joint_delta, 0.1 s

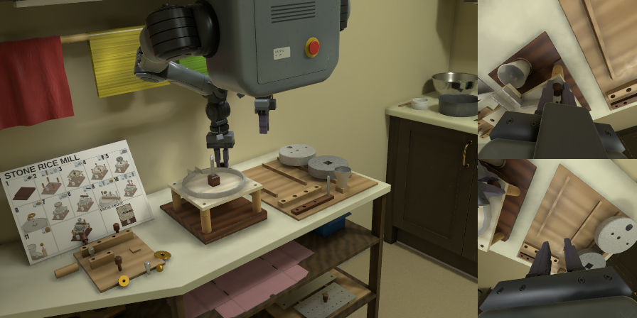R joints 92 51 -122 116 -61 -11 -71, 385 -267 242, 0 1 -100, 67 -75 -1, 28. L joints 72 -9 -114 67 -64 -8 125, 404 -80 143, -1 0 -100, -68 -74 0, 18. Torso joints 789. Base. Camera -893 720 776, 77 -52 -37, -58 -81 -6

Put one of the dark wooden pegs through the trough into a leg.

R500500500501500500501500 L500502499501501499499515 B500500500
